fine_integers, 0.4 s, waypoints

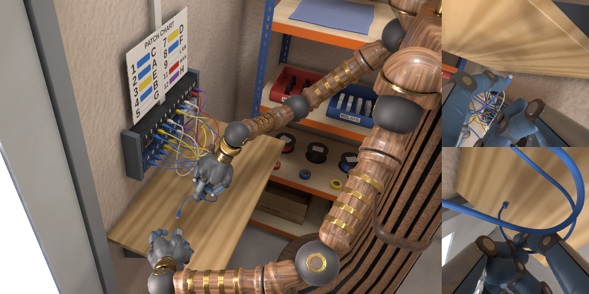R 601 344 182, 32 29 -90, -92 30 -24, 0, tips 0 11 159, 9 0 178, 0 -25 113, -9 0 178. L 640 484 107, 29 -83 -48, 26 55 -80, 0, tips 0 -33 116, 30 0 179, 0 8 148, -30 0 179. Base. Camera 266 1226 1254, 22 -72 -66, -94 -34 5
60121,34422,18244,-16335,21408,490,0,0,1142,15933,868,14,17774,7,-2481,11265,-910,-27,17830,63969,48414,10698,1241,24092,-13280,0,0,-3273,11630,3000,46,17886,-20,811,14835,-2960,-30,17863,0,0,0

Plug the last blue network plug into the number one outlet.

60162,34401,18247,-16342,21384,467,0,0,1251,15903,792,17,17754,6,-2564,11294,-744,-35,17743,63962,48410,10704,1239,24093,-13280,0,0,-3374,12064,3012,33,17888,46,1656,13991,-2996,-30,17902,7,-2,0
